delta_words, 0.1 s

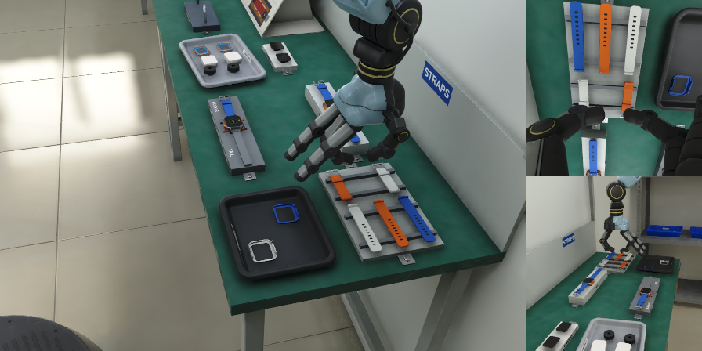R 193 629 797, 0 100 0, -97 0 -26, 26, tips 0 -26 158, 30 125 157, 0 24 160, -30 124 157. Camera 712, 2 64 76, 100 -2 0

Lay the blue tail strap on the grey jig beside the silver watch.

R right 42 down 1 near 37 tipaway 0 close 1t500500500i500500500m500500500r500500500
